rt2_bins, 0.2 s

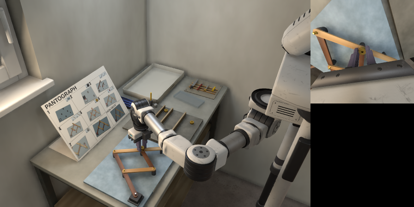R 692 166 62, 0 0 -100, -33 -94 0, 21. Camera 227 890 928, 39 -71 -59, -87 -48 1

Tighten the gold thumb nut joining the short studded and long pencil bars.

0 128 128 128 129 128 128 224
